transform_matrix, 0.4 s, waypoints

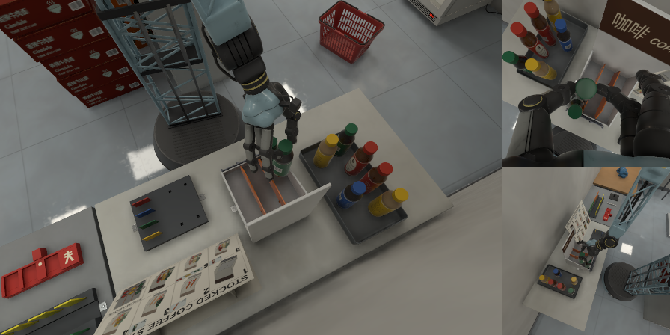R 630 315 301, 45 27 -85, 57 -82 4, 31, tips 0 -29 175, 30 94 176, 0 26 177, -30 94 176. Base. Camera 913 183 902, -38 5 -93, 24 97 -4
matrix: 0.684 0.573 0.451 0.630 0.505 -0.819 0.274 0.315 0.526 0.040 -0.849 0.301; gripper: 0.031; thumb: 0.000 -0.029 0.175; index: 0.030 0.094 0.176; middle: 0.000 0.026 0.177; ring: -0.030 0.094 0.176
base: 0.000 0.000 0.000

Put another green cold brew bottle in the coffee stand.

matrix: 0.639 0.644 0.422 0.629 0.563 -0.764 0.315 0.309 0.525 0.036 -0.850 0.286; gripper: 0.016; thumb: 0.000 -0.010 0.168; index: 0.030 0.095 0.176; middle: 0.000 -0.004 0.165
